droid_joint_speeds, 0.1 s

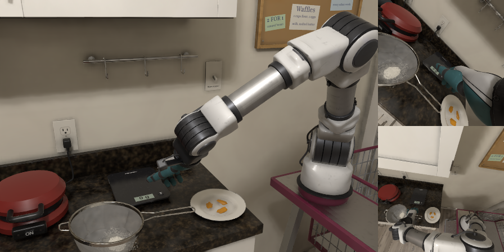R joints -45 33 -44 101 -16 61 96, 807 -89 124, -12 -1 -99, 10 -100 0, 0, tips 64 96 80, 23 80 105, 5 84 111, -13 78 106. Camera 1055 557 562, -37 -86 -34, -92 40 1

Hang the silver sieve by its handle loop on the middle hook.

[-0.30, 0.52, -0.34, -0.06, -0.09, -0.11, 0.56, 1.00, 0.000, 0.000, 0.000, 0.000, 0.000, 0.000, 0.000, 0.000, 0.000, 0.000, 0.000, 0.000]
